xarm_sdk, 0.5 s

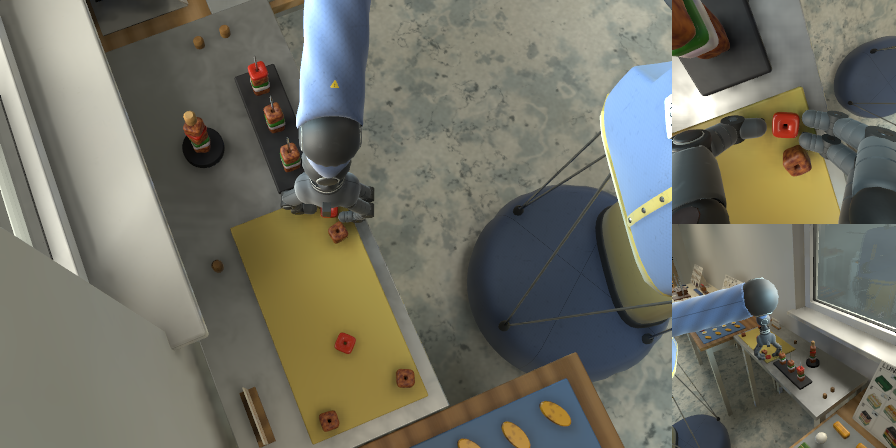R 667 -87 11, 0 0 -100, -98 18 0, 40, tips 0 -32 159, 15 30 160, -15 30 160. Base. Camera 717 325 1342, -4 -28 -96, -99 15 0
arm.set_servo_cartesian([666.8, -87.3, 11.3, 180.0, -0.1, -100.1])
arm.set_gripper_position(223)
arm.move_thumb(0.0, -32.3, 158.7)
arm.move_index(15.2, 30.3, 159.8)
arm.move_middle(-15.2, 29.9, 159.6)
base.move(0.0, 0.0, 0.0)

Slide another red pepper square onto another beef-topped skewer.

arm.set_servo_cartesian([666.7, -87.1, 9.3, 180.1, 0.0, -100.1])
arm.set_gripper_position(170)
arm.move_thumb(0.0, -26.5, 158.6)
arm.move_index(15.2, 26.2, 160.5)
arm.move_middle(-15.2, 25.8, 160.5)
base.move(-0.2, 0.0, 0.0)
